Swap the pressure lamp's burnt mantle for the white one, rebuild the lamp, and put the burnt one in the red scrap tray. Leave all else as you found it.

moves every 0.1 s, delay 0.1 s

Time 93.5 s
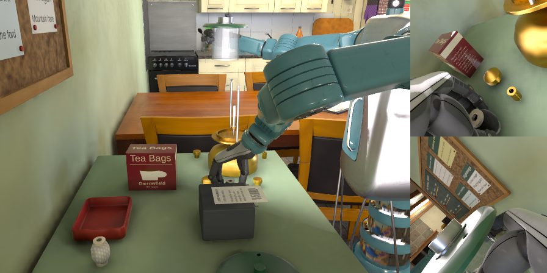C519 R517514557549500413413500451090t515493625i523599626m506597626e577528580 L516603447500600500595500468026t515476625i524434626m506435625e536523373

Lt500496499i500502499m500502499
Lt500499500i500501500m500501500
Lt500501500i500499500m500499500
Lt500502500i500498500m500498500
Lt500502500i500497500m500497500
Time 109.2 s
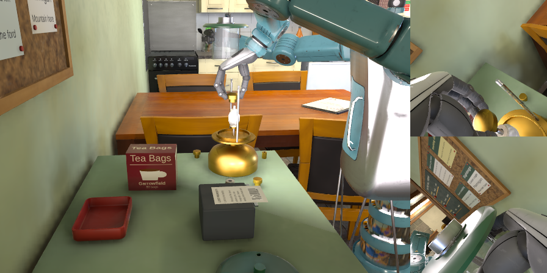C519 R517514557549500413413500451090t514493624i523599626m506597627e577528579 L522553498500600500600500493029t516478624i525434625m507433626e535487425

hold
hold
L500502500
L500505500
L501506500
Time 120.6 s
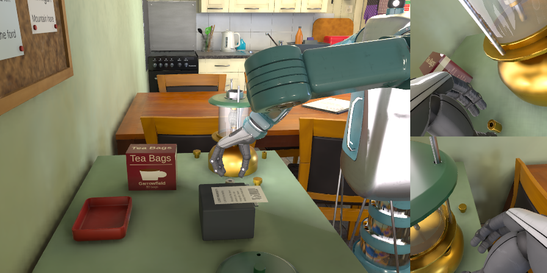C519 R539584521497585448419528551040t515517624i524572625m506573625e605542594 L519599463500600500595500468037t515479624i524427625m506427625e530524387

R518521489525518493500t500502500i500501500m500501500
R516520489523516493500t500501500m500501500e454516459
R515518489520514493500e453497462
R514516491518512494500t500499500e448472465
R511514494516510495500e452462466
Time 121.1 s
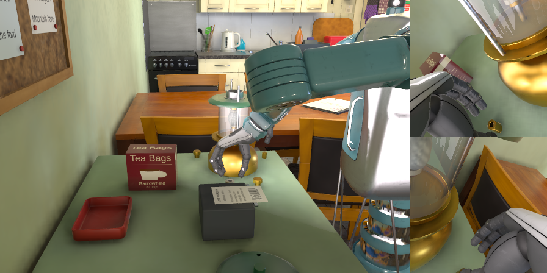C519 R548595517497599486440510579037t515521624i524573625m506573625e583549576 L519599463500600500595500468037t515479624i524427625m506427625e530524387

R507510497512508497500e466469471
R504505499506505498500e483484483
hold
hold
hold
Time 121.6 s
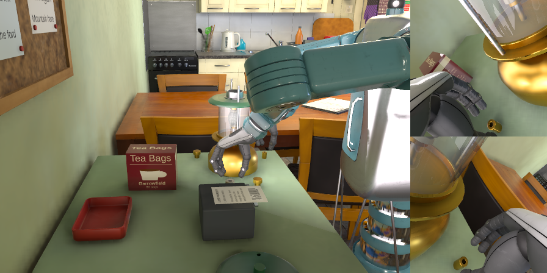C519 R551598516500600500448500586038t515521624i524573625m506573625e568537565 L519599463500600500595500468037t515479624i524427625m506427625e530524387

R500510499t500504500i500495500m500496500e498499496 L499510500t500495500i500504500m500505500
R500519498501500499500t500509500i500490500m500490500e495497493 L498519500t500489500i500509500m500510500
R499519498t500511500i500488500m500488500 L499519501t500488500i500511500m500512500
R499513499t500511500i500488500m500488500 L500512501t500489500i500512500m500511500
Rt500508500i500494500m500495500 L501506500t500498499i500501500m500502499
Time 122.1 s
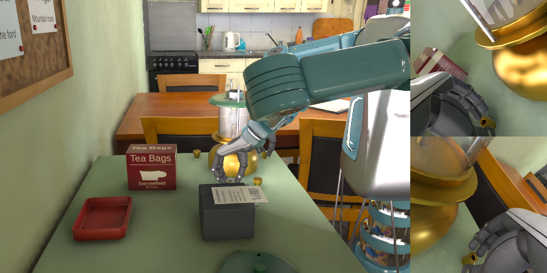C519 R550605516501600501448500586019t515529624i524563626m506563625e567537563 L518605463500600500595500468017t515469625i524436625m507437626e530527388

Rt500502500i500496500m500496500 Lt500493498i499503499m500504498
Rt500503500 Lt500491497i499503499m500504498
Rt500502499i499497499m500498499 Lt500495499i500503500m500503500
Rt500506498i499495498m500497498 Lt500498500
R500501500t501509497i499494498m500496498 Lt500497499i500501499m500503499
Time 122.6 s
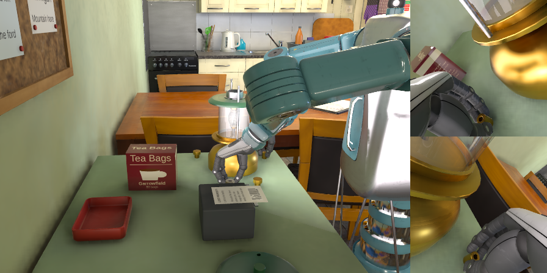C519 R550606516501600501448500585009t515534624i524558626m506558625e567538562 L519606463500600500595500468009t516464624i524440625m507441625e530528388

Lt500495499i500502499
R500498500m500496499 L500498500
R500484500500498500500e497486502 L500487500t500494499m499503499
R498470501500495500500t501509497e494467505 L500472501t500494498i499502499
R494458503500485500500i499495498m500496498e495445508 L501457504501502500500i499503499m500504498
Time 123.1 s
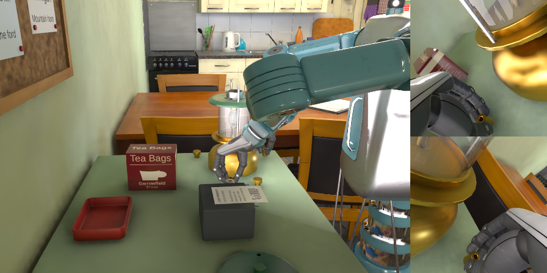C519 R550602516501600501446500584007t515535624i524557625m506558625e567536563 L518602463500600500595500468008t516464624i524440625m506441625e530527388

R491453505500476500500e505440518 L502449508500505500500t500494498m500505498
R490450507500470500500e518446528 L502445510500506500500
R489448507499468500500e529453533 L503444510500506500500t501493498
R489448507500467499500e537460537 L503444509500506500500
R488447507500467499500e543472537 L502444509500506500500t500492497i500503499
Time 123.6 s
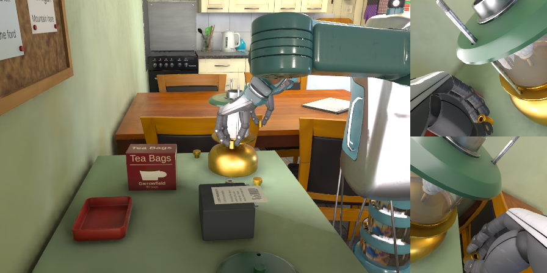C519 R545576519500600500414500550007t515535624i524557625m507557625e572509574 L520575467500600501592500460007t516464624i523441625m506442625e530511386

R488448507500467500500e546479534 L503444510500506500500e504481500
R488449507500466500500 L503444510499506499500
R488448507500466499500 L502445509499505499500t500492498i499504499m500505498e510462503
R487448506500467499500 L502446511500505500500
R485454502499467500500 L504456515500505500500
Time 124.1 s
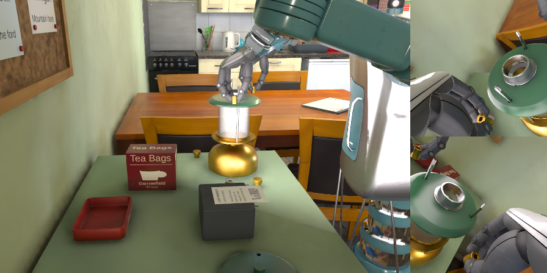C519 R539548522501600501400501492007t515535624i524557625m507557625e594497589 L521545472500600500587500451007t516463624i524441625m506442625e534496386

R479463496499466500500 L505470520500505500500
R470477486500466500500 L505485523500504500500
R466489478500468500500 L506495523500503500500
R469497477500473501500e468502480 L504500515
R477500482500480501500
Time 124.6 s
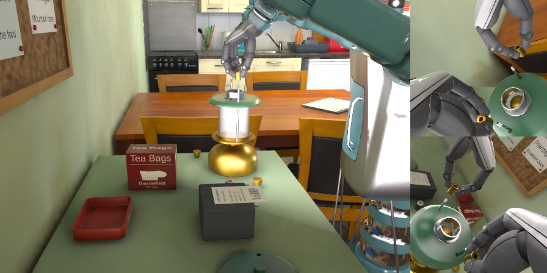C519 R525534516501600500422501438007t515535624i524557625m507557625e591496587 L524534482500600500583500444007t516464624i524441625m507442625e535487395

R488500490500490501500
R496500496
hold
hold
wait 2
R501503501 L501502500
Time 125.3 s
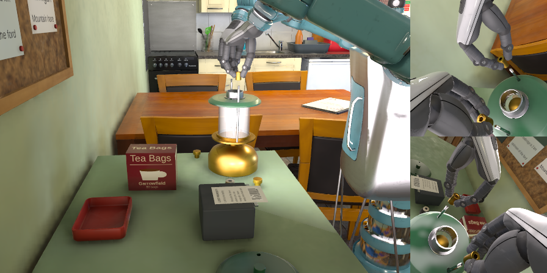C519 R521534512500600500430500428007t515535624i524557625m507557625e584497583 L524535483500600500583500444007t516464624i524441625m507442625e534487396

R501506502 L502505500
R501507501 L502507500
R500506500 L501507500
R500507500 L500507500
R500509500499499500500 L500509500
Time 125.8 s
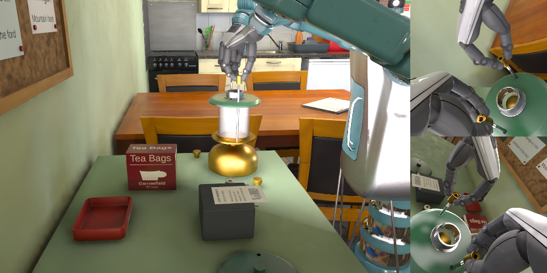C519 R521537512500600500430500428007t515535624i524557625m507557625e585498583 L524537483500600500583500444007t516464624i524441625m507442625e534488396

R500513500 L500513501e498504500
R500517500500500500500 L500516500e498505502
R500520500 L500520500e497507502
R500521500 L500521500
R500518501 L500518500
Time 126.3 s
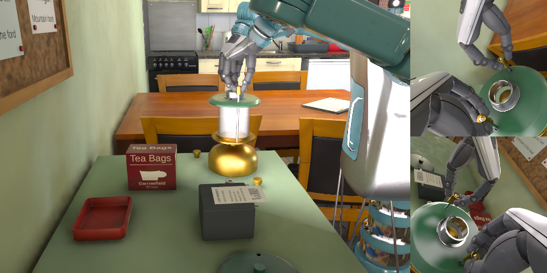C519 R521546512500600500431500428007t515535624i524557625m507557625e584502584 L524546483500600500583500444007t516464624i524441625m507442625e533491397

R500512500 L500511500
R501505500 L500506500
hold
R500500500 L500500500
hold
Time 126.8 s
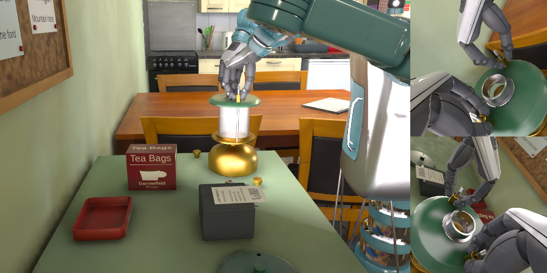C519 R521550512500600500431500428007t515535624i524557625m507557625e584504585 L524550483500600500583500444007t516464624i524441625m507442625e531494397

Rt501507498i499497499m500497499 Lt500493498i499502500m500504499
Rt500502500i500499500m500499500 Lt500498500i500501500m500501500
Rt500499500i500501500m500501500 Lt500501500i500499500m500499500
Rt500499500i500501500m500501500 Lt500501500
Rt500498500i500502500m500502500 Lt500502500i500498500m500498500
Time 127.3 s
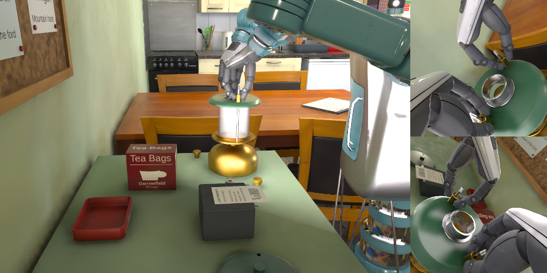C519 R521550512500600500431500428010t515534624i524558625m507558625e584504585 L524550483500600500583500444010t516465624i524440625m507441625e531494397

Rt500498500i500503500m500503500 Lt500502500i500497500m500497500
R500498500t500494500i500508500m500507500 L500498500t500507500i500494500m500493500
R500486500t500489500i500513500m500512500 L500485500t500512500i500488500m500489500
R499472500t500484500i500516500m500516500 L500471499t500516500i500484500m500485500
R496465501500499500500t500485500i500515500m500515500e498484495 L499465495i500489500
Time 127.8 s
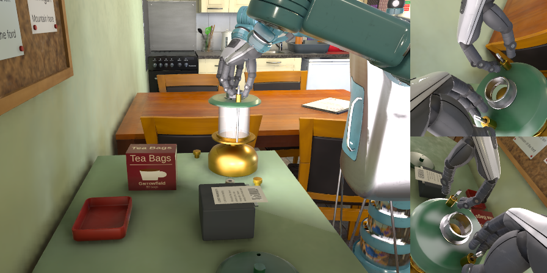C519 R521546512500600500431500428027t515526624i524568625m507568625e584503585 L524546483500600500583500444027t516474624i524431625m507432625e532493397

R489467502500498500500 L496467488
R473480505500496500500 L491479472500498500500
R458495508500493500500 L485492456500497500500t500502500e512504457
R456515509500491499500 L482500447500497500500e516510449
R464530507500491500500 L482501443500497500500e520515447
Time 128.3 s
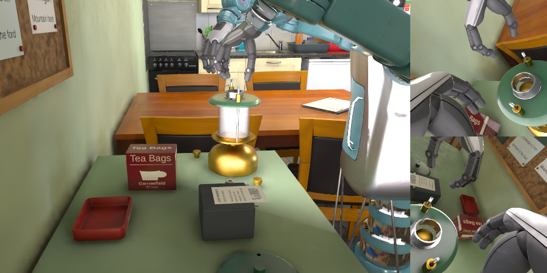C519 R508536515501600499437500423052t515513624i524580625m507580625e579500579 L520535469500600500585500447046t516484624i524423625m507422625e537489385

R477545506501491501500 L484504442500497500500e524519448
R487554504501491501500 L486508442500496500500
R492559502500491501500e493530496 L490514443499496499500
R493559501500491500500 L493520444499496499500
R493559502500491500500 L498526447499496500500
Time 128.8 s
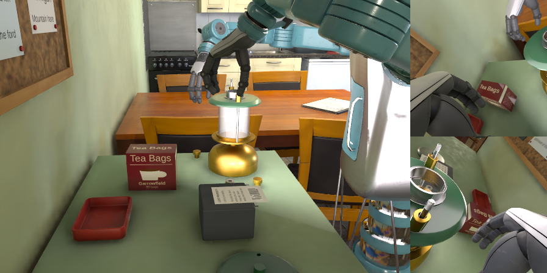C519 R498562517501600500451500413053t515513624i524580625m507580625e571514573 L513539439500600501588500452047t515484624i524423625m507422625e550499358

R493559501500491501500 L502532450499496500500
R492559502500492501500 L505537453500497500500
R493556502500492500500e491529479 L508540455500497500500
R495546501500493500500e492522479 L510541456500497500500
R496533501501495501500 L510540457500496500500
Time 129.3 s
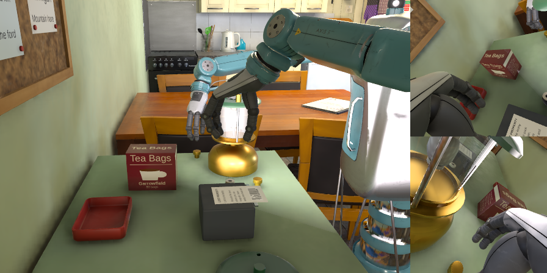C519 R495592518501600499465500406053t515513624i524580625m507580625e567532565 L515558413500600501591500458047t515484624i524423625m507422625e572515340

R498518500 L510541457499496500500
L510541457499497500500e546515493
R499500500500500500500 L509541457500497500500e544513495
R500499501 L509541457500496500500e538509499
L510541457500496500500
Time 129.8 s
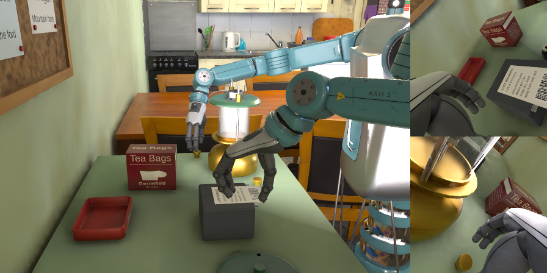C519 R494599518501600500468500405053t515513624i524580625m507580625e565536560 L521579390500600501593500463047t515484624i524423625m507422625e597523334

L510539459500497500500
L508532466499498500500
L505523475499498500500
L502512487
L501505495
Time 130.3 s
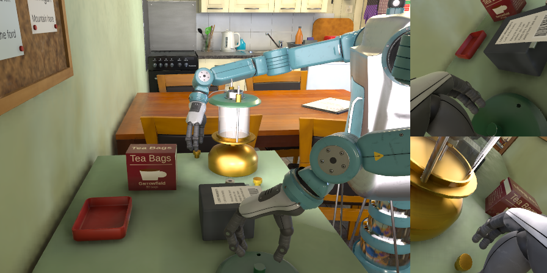C519 R494599518500600500468500405053t515513624i524580625m507580625e565536560 L525596373500600500595500468047t515484624i524423625m507422625e609524335

hold
hold
L500508501t500497500i500502500m500503500e497505500
L500516501t500491500i500508500m500508500
L499517500t500488500i500511500m500512500
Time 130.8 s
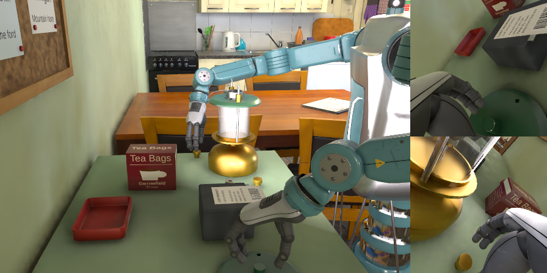C519 R494599518500600500468500405053t515513624i524580625m507580625e565536560 L525599373500600500595500468044t516483624i524424625m507424625e609524335

L499512500t500489500i500511500m500512500
L500506500t500490500i500511500m500512500
Lt500490500i500510500m500505500
Lt499497500i500505500m500505500
Lt500501500i499500500m500501500
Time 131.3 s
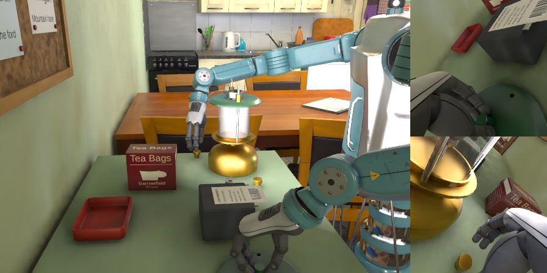C519 R494599518500600500468500405053t515513624i524580625m507580625e565536560 L525603372500600500595500468015t516469625i524440626m507439626e606525334

Lt500492497i499503499m499506498
Lt502483494i499507497m499509496
Lt502477491i499510496m499511494
L500498500t502479492
L500488501t502479492i498511496m500512494
L499476503m500512495
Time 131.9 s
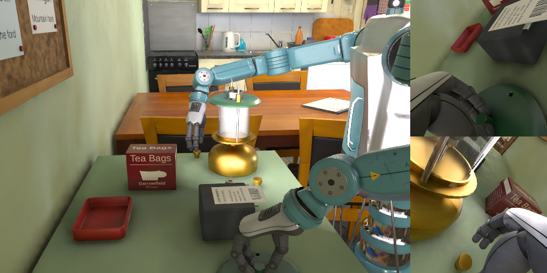C519 R494599518501600500468500405053t515513624i524580625m507580625e565536560 L525603372500600500595500468011t516466624i524441625m506440625e606525335

L496465510500499500500
L493457518500498499500e498501500
L491452525e490503499
L490451528500498500500
L490451529500497500500
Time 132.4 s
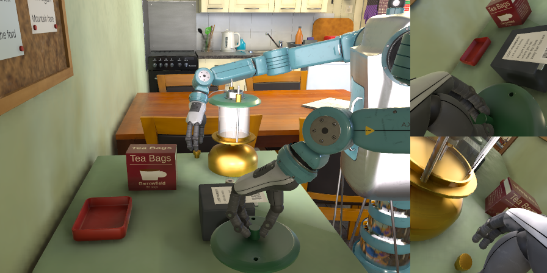C519 R494599518501600500468500405053t515513624i524580625m507580625e565536560 L522584379501600500595499470011t516467624i524441625m507440625e606525334

L490451530
L489451530500498500500
L489451530500498500500
L490452531500498500500
L491453533500497500500
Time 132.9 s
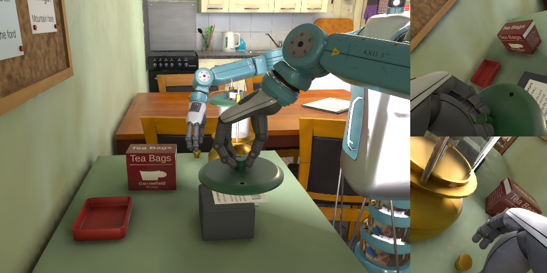C519 R494599518501600500468500405053t515513624i524580625m507580625e565536560 L517558395500600500596500474011t516467624i524441625m507440625e589520335

L492456537501497500500
L494459541501497500500
L496465545500498500500
L498470549500498500500e456468532
L500476553500497500500
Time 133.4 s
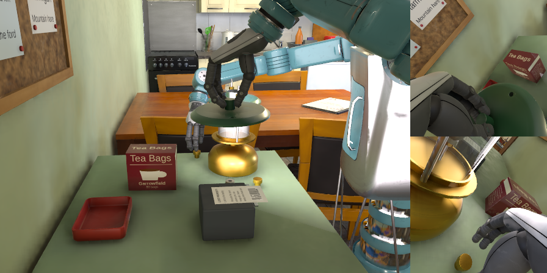C519 R494599518500600500468500405053t515513624i524580625m507580625e565536560 L513536415501600500598500479011t516467624i524441625m507440625e565509345

R500500500 L502481555500497500500
L504489556500498500500
L506494557500498501500
L507499557500498501500e473477554
L508502558501498500500e478480554
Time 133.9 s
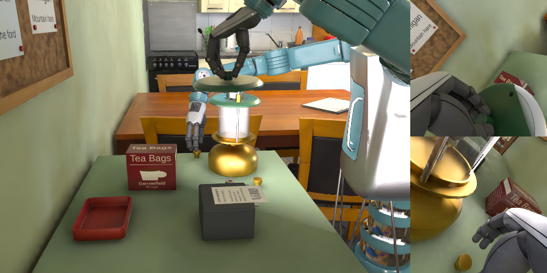C519 R494599518500600500468500405053t515513624i524580625m507580625e565536560 L514528444500600500599500483011t516467624i524441625m507440625e544493368

L509504557501498500500
L509505557500498500500
L509505557500497500500
L510505557
L509504553501498501500e500493554
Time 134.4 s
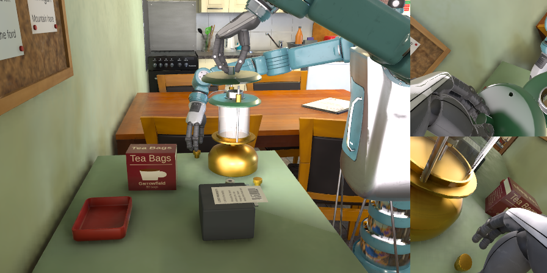C519 R494599518501600500468500405053t515513624i524580625m507580625e565536560 L518530474501600500599499488011t516467624i524441625m507440625e534486398

L508504548501498501500
L506503537
L504502526
L502500513m499513494
hold
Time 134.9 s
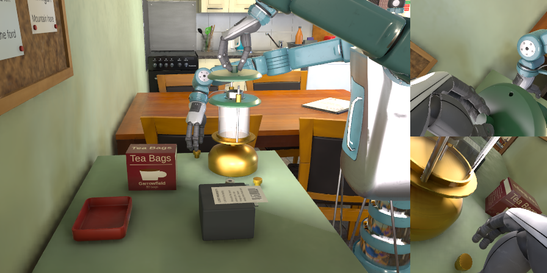C519 R494599518501600500468500405053t515513624i524580625m507580625e565536560 L522532497500600500600500491011t516467624i524441625m507440625e535485422

hold
hold
hold
L500502499500503500500
L501504498500506500500
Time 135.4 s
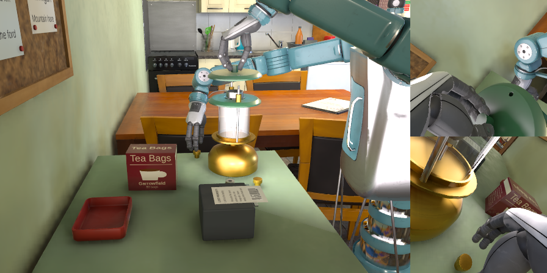C519 R494599518500600500468500405053t515513624i524580625m507580625e565536560 L522532498500600500600500490011t516467624i524441625m507440625e535485423

L501506499500505500500
L500506500
L500505500
L500505500
L500505500
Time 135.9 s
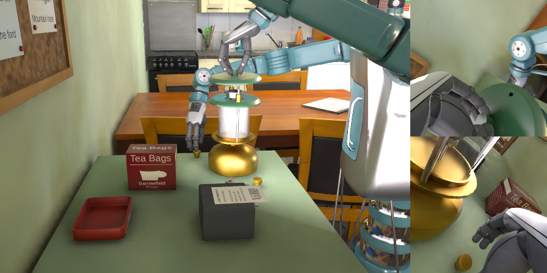C519 R494599518500600500468500405053t515513624i524580625m507580625e565536560 L522535497500600500599500484011t516467624i524441625m507440625e534486421

L500506500
L500507500
L500507500
L501507499t500480493
L500499499
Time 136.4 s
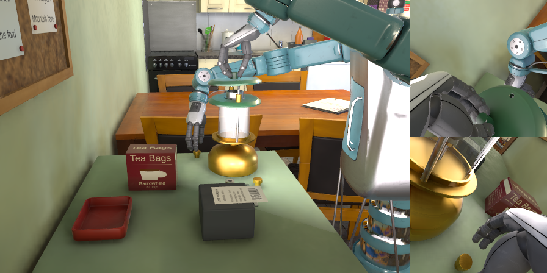C519 R494599518500600500468500405053t515513624i524580625m507580625e565536560 L522537498500600500599500484011t517466624i525441625m507440625e533488421

L500499499
L500500499
hold
hold
hold
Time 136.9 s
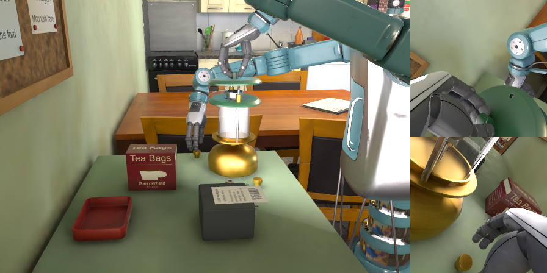C519 R494599518500600500468500405053t515513624i524580625m507580625e565536560 L522537498500600500599500484011t517467624i525441625m507441625e534488421

L500497498
L501493498
L501491499
L500491500
hold
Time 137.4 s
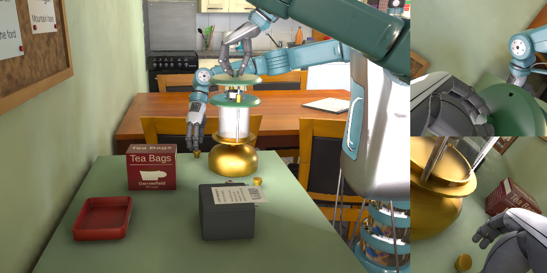C519 R494599518500600500468500405053t515513624i524580625m507580625e565536560 L522535497500600500599500484011t516467624i524441625m507441625e534487421

hold
L500499500
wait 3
L500501500500501500500
L500502501
L500504501
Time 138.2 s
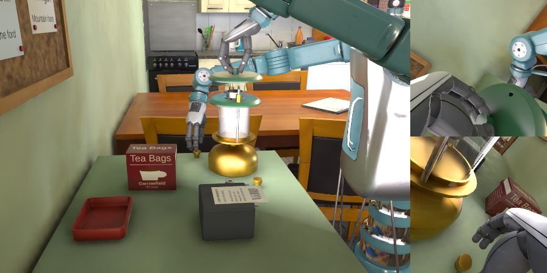C519 R494599518500600500468500405053t515513624i524580625m507580625e565536560 L522534497500600500599500484011t516467624i524441625m507441625e534486421

L500505501
L500506500
L500506500
L500506500
L500505500
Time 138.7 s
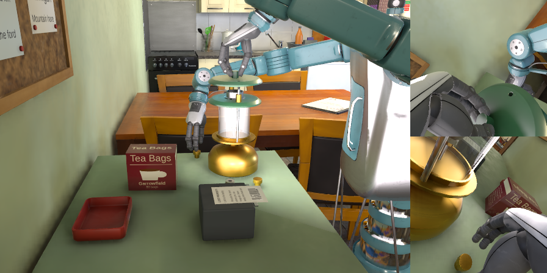C519 R494599518500600500468500405053t515513624i524580625m507580625e565536560 L522536498500600500599500484011t516467624i524441625m507441625e533488421

L500505500
L500505500
L500506500
L500506500
L500506500t499479492i498509497
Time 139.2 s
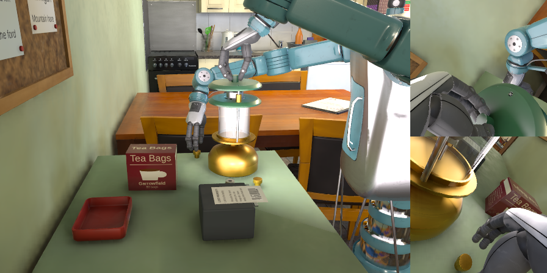C519 R494599518500600500468500405053t515513624i524580625m507580625e565536560 L522539498500600500599500484011t516467624i524441625m507441625e533489421

L500505500
L500503500
L500501500
hold
hold
L500501500t499486495i498506498m499508496
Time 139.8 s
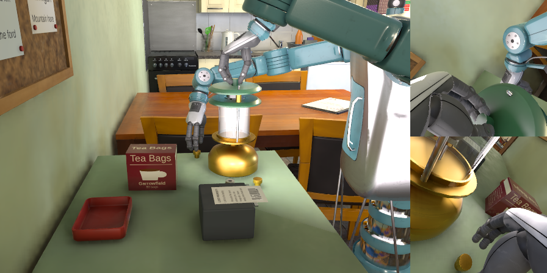C519 R494599518500600500468500405053t515513624i524580625m507580625e565536560 L522542498500600500599500484011t516467624i524441625m507441625e532490421

Lt500497499i500501499m500502499
Lt500501500i500499500m500499500
Lt500501500i500498500m500498500
Lt500501500i500498500m500498500
L500498500t500502500i500497500m500497500
L500487499t500507500i500492500m500492500
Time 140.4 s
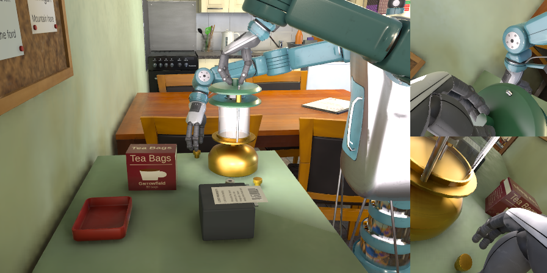C519 R494599518500600500468500405053t515513624i524580625m507580625e565536560 L522542498500600500599500484016t516470624i524439625m507438625e532490421

L501476496t499512500i500487500m500487500
L503477485500499500500t499516500i500484500m500484500e504486486
L506485471500497500500t499511500i500488500e502489475
L510495456500496500500e500495464
L512505449500495500500e500499457
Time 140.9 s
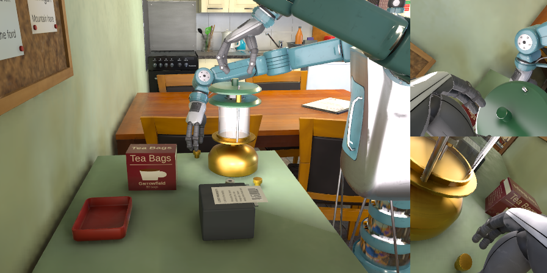C519 R494599518500600500468500405053t515513624i524580625m507580625e565536560 L524533489500600501599500486049t515485624i524422625m507421625e534486415

L513521453500494499500
L513536462499494499500
L511549476499494499500
L509556488499494500500
L508559494499495500500e490527512
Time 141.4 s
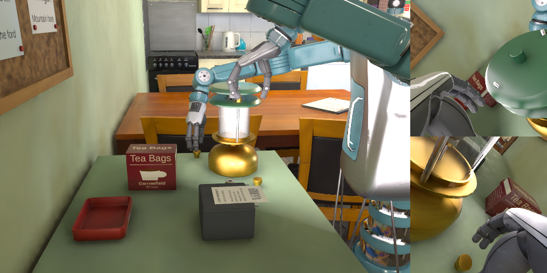C519 R494599518500600500468500405053t515513624i524580625m507580625e565536560 L531550470500600501600500496051t515487624i524420625m507420625e532491400

L508559494500495500500
L508558494500495500500
L509559494500495500500
L508558494500495500500e495537514
L508556494500495500500e498537514
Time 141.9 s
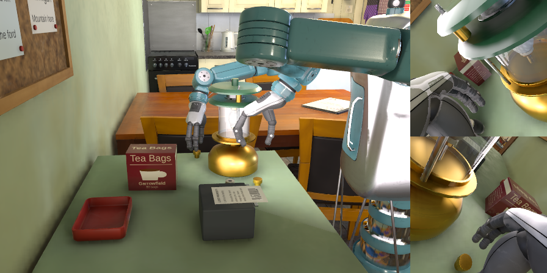C519 R494599518500600500468500405053t515513624i524580625m507580625e565536560 L535581467500600500600500506051t515487624i524420625m507420625e527509407

L507545495500496500500e499531510
L505533496e501523506
L502517498500499500500
hold
L500501500
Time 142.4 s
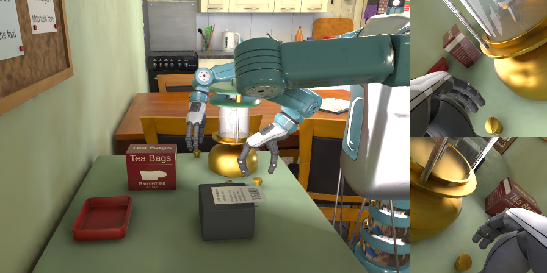C519 R494599518500600500468500405053t515513624i524580625m507580625e565536560 L538599465500600500599500511051t515487624i524420625m507420625e526522411

hold
L500500500
hold
R500504500t500506500i500494500m500495500 L500504500t500494500i499505500m499505500
R500512500t500512500i500489500m500489500 L499512500t500488500i499511500m499511500
R499516500t500512500i500488500m500488500 L499516500t500488500i500512500m500512500
R499514500t500511500i500488500m500488500 L500513500t500489500i500511500m500512500
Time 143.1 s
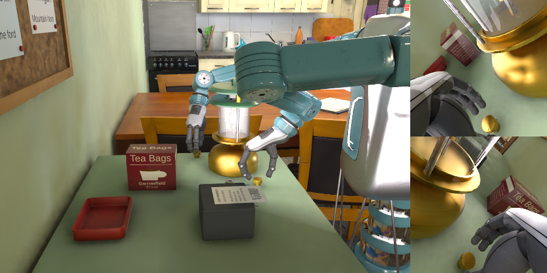C519 R494602518501600500468500405038t515520624i524573625m507573625e565537559 L537602465500600500599500511037t515479624i524427625m506427625e527524412

R500508500500500501500t500509500i500488500m500488500 L500508500t500490500i500511500m500512500
Rt500509500i500495500m500493500 Lt500490500i500509500m500505500
Rt500508500i499494500m500495500 L500501500t500497500i500504500m500505500
R500501501t500502499i499498499m500499499 Lt500498499i499500500m500502499
Rt501506497i499495498m499496498 Lt501493498i499502499m500505498
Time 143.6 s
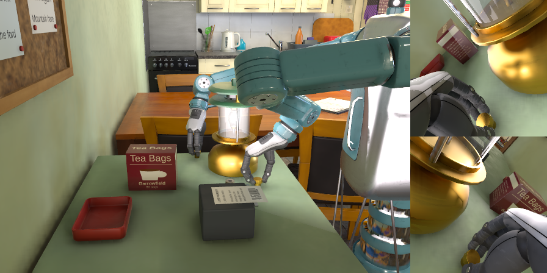C519 R494604518500600500468500405019t515529625i524563626m507563626e565539558 L537605465500600500599500511019t515471625i524438626m506437626e527527412

Rt501511496i499493497m499494497 Lt501488496i499505498m500506497
Ri499494498 Lt501487496
Rt501512497i499493498m500494498 Lt501486496i499507498m499508497
R501492500 L500492500
R501478500 L500478500500501500500e498484497
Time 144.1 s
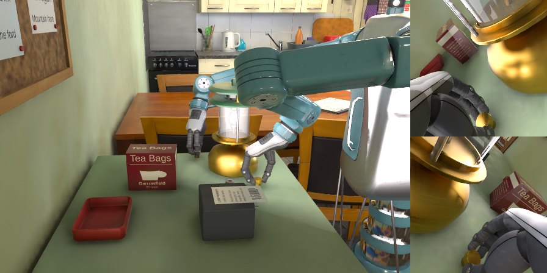C519 R494605518500600500468500405018t515529624i524561625m506562625e565539558 L537605465500600500599500511017t515470624i524438625m506438625e527527412

R502461500500501500500 L499463501500505500500e498471493
R505448499500503500500 L498451503500512500500e499460485
R506441498500504500500 L497443504500517500500e503455480
R507440498500505500500 L497441505500518500500e505454473
R508441498500505499500 L496442505500519500500e510456472
